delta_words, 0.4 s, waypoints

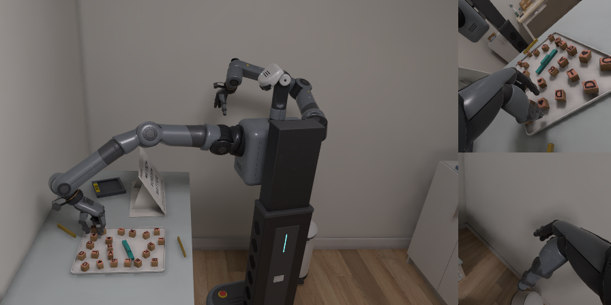R 12 628 1856, 0 100 0, -32 0 95, 96, tips 17 -13 122, 29 106 123, 6 107 125, -18 107 121. L -431 914 1181, 1 100 0, -99 1 -15, 16, tips 17 -23 124, 26 -69 125, 6 -44 75, -13 -40 67. Base. Camera 959, 4 42 91, 100 -8 0

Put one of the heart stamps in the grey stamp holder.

R right 0 L down 14 near 1 tipaway 0 close 11t500492500i499509500m500500500r500500499 B500500500
